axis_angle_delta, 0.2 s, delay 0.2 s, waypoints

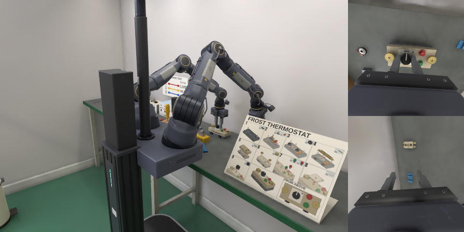R 588 -240 142, 34 -3 -94, -94 -2 -34, 58. L 577 50 64, 0 0 -100, 1 -100 0, 29. Base. Camera -572 -877 612, 60 73 -31, 77 -64 0

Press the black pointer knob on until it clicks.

right position: 0.1 0.0 -0.1
left position: 0.0 0.0 -0.4; rotation: -0.34 -0.90 0.28 0.6; gripper: 3.7
base: 0.0 0.1 0.0
